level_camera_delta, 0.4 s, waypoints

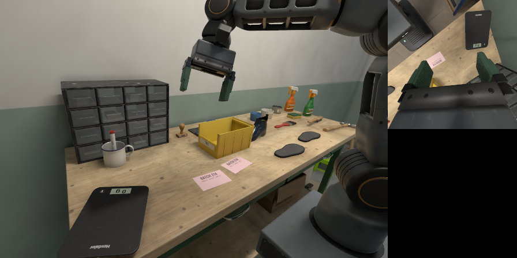R 30 75 435, -17 93 -32, -96 -23 -18, 94. Camera 1317, 2 38 93, 100 -5 0

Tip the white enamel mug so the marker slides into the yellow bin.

R458545558478525508453
